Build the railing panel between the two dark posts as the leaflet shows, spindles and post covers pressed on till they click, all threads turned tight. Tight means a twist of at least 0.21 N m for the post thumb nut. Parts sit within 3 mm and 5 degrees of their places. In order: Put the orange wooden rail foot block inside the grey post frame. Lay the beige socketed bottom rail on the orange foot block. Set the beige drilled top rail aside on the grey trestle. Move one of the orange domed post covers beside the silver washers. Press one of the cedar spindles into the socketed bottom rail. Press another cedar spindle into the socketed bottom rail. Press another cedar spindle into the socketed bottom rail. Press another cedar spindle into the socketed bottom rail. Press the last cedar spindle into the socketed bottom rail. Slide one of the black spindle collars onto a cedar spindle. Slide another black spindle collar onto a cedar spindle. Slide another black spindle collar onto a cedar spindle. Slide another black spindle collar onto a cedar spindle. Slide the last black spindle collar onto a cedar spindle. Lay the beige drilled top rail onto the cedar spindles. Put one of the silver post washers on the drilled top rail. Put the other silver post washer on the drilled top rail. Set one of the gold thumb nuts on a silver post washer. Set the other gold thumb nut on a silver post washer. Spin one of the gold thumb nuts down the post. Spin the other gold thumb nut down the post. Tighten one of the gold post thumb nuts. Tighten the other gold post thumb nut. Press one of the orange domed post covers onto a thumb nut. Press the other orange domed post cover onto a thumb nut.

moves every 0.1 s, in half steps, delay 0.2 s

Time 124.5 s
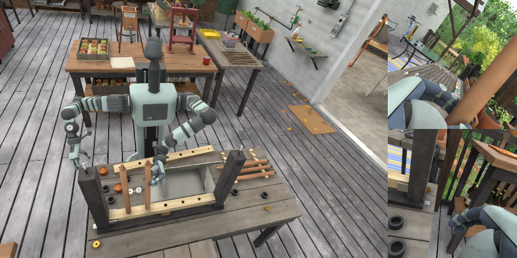C543 R388748423548587492483500401065t513500604i520578605m505578605r492534555e353721515 L479706377435501424424500565019t513477604i519444605m505444605r491464547e544667454

L501510502
hold
L502502504
hold
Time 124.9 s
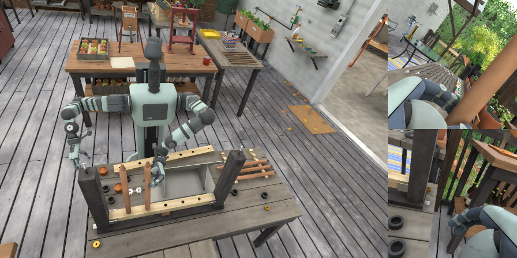C543 R388748423548587492483500401065t513500604i520578605m505578605r492534555e353721515 L479708377435501424424500565019t513477604i519444605m505444605r491464547e542667453

hold
L501506502
L501512502t504465482i498518493m499518491
L501518502t504462480i498520492m499520490
L501522502t504461480i498521492m499521490
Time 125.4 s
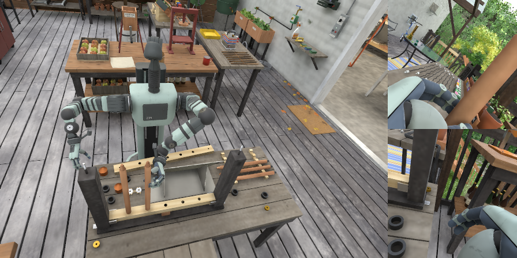C543 R388748423548587492483500401065t513500604i520578605m505578605r492534555e353721515 L479709377435501424424500565019t513477604i519444605m505444605r491464547e542667453

L501524502
L502524504
L502522504
Lt501460478i492520492m504520490
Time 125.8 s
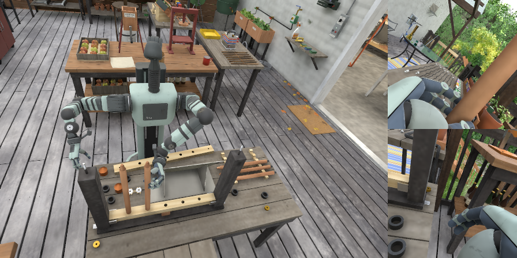C543 R388748424548587492483500401065t513500604i520578605m505578605r492534555e353721515 L479710377435499424424501565018t517476604i525445605m501445605r491464547e540667452

hold
hold
Lt500469486i498516495m505516493
L504518503t500489497i501506499m502505498
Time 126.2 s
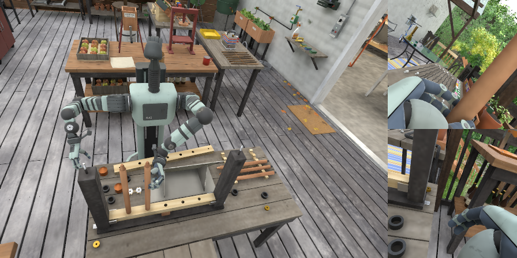C543 R388748424548587491483499401065t513500604i520578605m505578605r492534555e353721515 L479710377435499424424502565018t518476604i519444605m499445605r491464547e540667452

L504514505t500501500i501500500m499500500
L504510505i501499500m498500500
L504502505t498500500m499500500
L506494508t498500500i501499500m499499500
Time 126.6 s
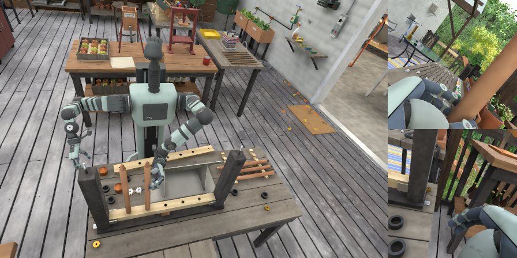C543 R388748423548587492483500401065t513500604i520578605m505578605r492534555e353721515 L479712377435501424424501565022t520478605i520443606m500444606r491464547e540667452

L512490516499500503500t498502500i500497500m499497500r500500501
L522490527t497506499i500494499m500493499r500501503
L538492542499500498500t496507499i499494499m503492499r500501504
L550494553501502493500t496505500i499496500m504495500r500501504
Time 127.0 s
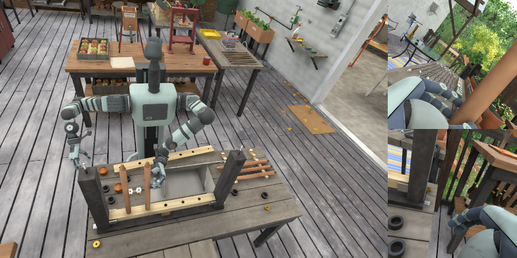C543 R388748423548587492483500401065t513500604i520578605m505578605r492534555e353721515 L481711379435501424424500565026t518480605i521441606m499442606r491464547e541667453

L564492558508508485500t497502500m504499500r500501505
L571494559515512477500m503501500
L578496555519512471500m503501500r501501504
L584498548520512468500
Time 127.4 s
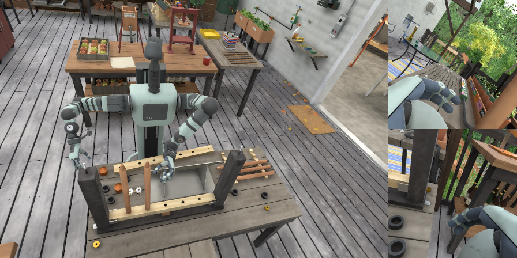C543 R388748423548587492484500401065t513500604i520578605m505578605r492534555e353721515 L492710389432508427427503568037t514486604i520436605m503436605r491466553e544655460

L591498545519512466500
L594498547518514464500
L600500554516514465500
L600502560516512465500
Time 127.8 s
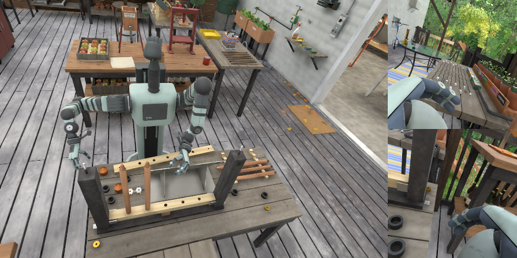C543 R387748423548587492483500401065t513500604i520578605m505578605r492534555e353721515 L507711398431532435434509574037t513486604i520436605m505436605r492466555e533636473

L599504565516512468500t499499500
L595506567514512469500
L596510569513510467500
L594512570511508468500
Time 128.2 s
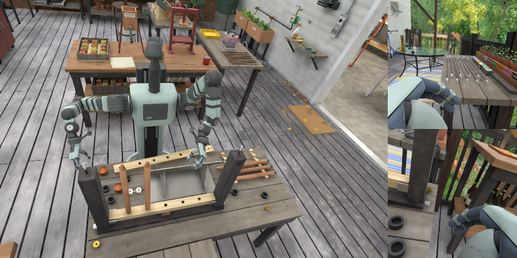C543 R388748423548587492484500401065t513500604i520578605m505578605r492534555e353721515 L530712412437557447445515582036t513485604i520436605m505436605r492466556e545631487

L593516573510508471500e510492535
L590520576511508472500e489494496
L589524572510506471500e483502466
L586530572509504469500e498516454
